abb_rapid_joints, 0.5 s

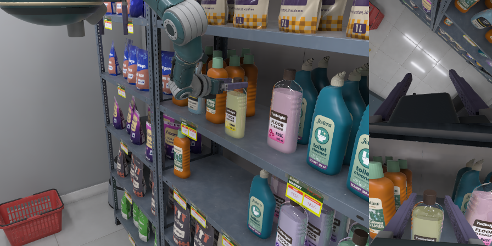R joints -46 48 -14 98 -77 -68 -40, 218 -479 1398, 76 -64 -10, -64 -77 0, 60. L joints 96 3 -87 91 96 -93 88, 294 -34 1546, 0 0 -100, 0 -100 0, 80. Torso joints 1114. Camera -786 -523 1647, 91 20 -36, 21 -98 0
T_ROB_R: MoveAbsJ [-46.1,48.3,-13.8,98.2,-76.8,-68.0,-39.5], vmax, fine, tool0;
T_ROB_R: g_MoveTo 60.0;
T_ROB_L: MoveAbsJ [95.7,3.0,-86.9,90.5,95.7,-93.4,88.0], vmax, fine, tool0;
T_ROB_L: g_MoveTo 80.0;
Set_torso [1113.6];

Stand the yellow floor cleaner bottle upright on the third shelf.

T_ROB_R: MoveAbsJ [-42.7,49.8,-12.8,95.4,-74.3,-64.5,-39.5], vmax, fine, tool0;
